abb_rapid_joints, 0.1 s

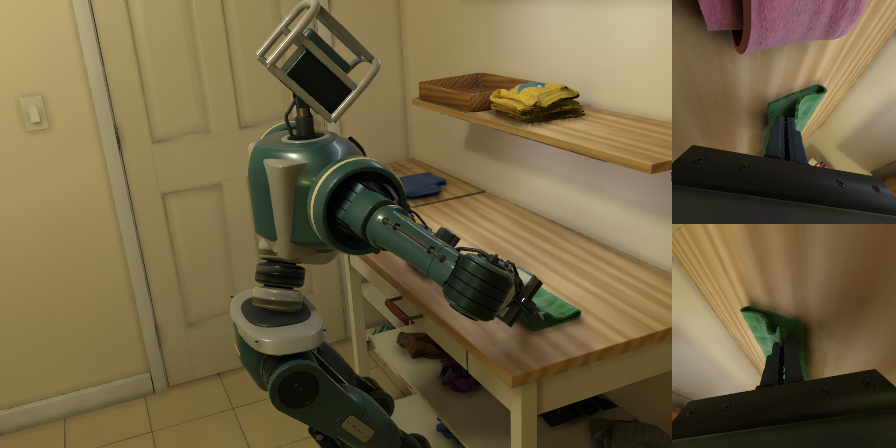R joints 48 79 -83 131 20 -33 -16, 411 -230 818, 65 36 -67, -71 -3 -70, 4. L joints 46 31 -85 127 4 -76 -3, 396 -3 820, 67 -35 -65, 70 1 71, 3. Torso joints 346. Base. Camera -376 -1358 1524, 30 89 -33, 93 -35 -9
T_ROB_R: MoveAbsJ [47.8,78.9,-83.0,131.2,19.6,-32.8,-16.0], vmax, fine, tool0;
T_ROB_R: g_MoveTo 4.0;
T_ROB_L: MoveAbsJ [46.1,30.6,-84.9,126.9,4.5,-75.7,-3.3], vmax, fine, tool0;
T_ROB_L: g_MoveTo 2.7;
Set_torso [345.7];
Set_base [0.0,0.0,0.0];

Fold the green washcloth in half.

T_ROB_R: MoveAbsJ [47.8,79.0,-83.1,131.1,19.7,-32.6,-16.1], vmax, fine, tool0;
T_ROB_R: g_MoveTo 19.0;
T_ROB_L: MoveAbsJ [46.1,30.9,-84.8,127.0,4.5,-75.5,-3.4], vmax, fine, tool0;
T_ROB_L: g_MoveTo 17.7;
Set_base [-0.1,0.1,0.0];
